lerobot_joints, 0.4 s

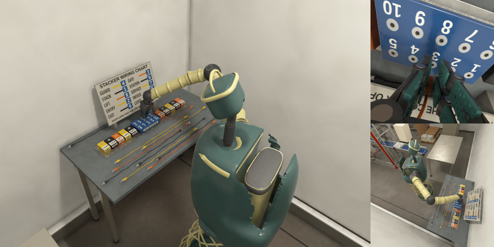R joints 109 45 47 87 -95 -48 53, 912 -390 942, 37 -8 -92, 16 99 -2, 14. Torso joints 724. Base. Camera -263 829 2212, 42 -65 -63, -83 -55 1
{"j1.pos": 108.5, "j2.pos": 45.3, "j3.pos": 47.3, "j4.pos": 86.6, "j5.pos": -94.5, "j6.pos": -47.9, "j7.pos": 53.4, "grip.pos": 12, "t1.pos": 723.6, "forward.pos": 0.0, "left.pos": 0.0, "turn_left.pos": 0.0}

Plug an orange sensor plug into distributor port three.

{"j1.pos": 106.8, "j2.pos": 45.1, "j3.pos": 47.9, "j4.pos": 85.6, "j5.pos": -94.1, "j6.pos": -47.5, "j7.pos": 52.3, "grip.pos": 1, "t1.pos": 724.1, "forward.pos": 0.0, "left.pos": 0.0, "turn_left.pos": 0.0}
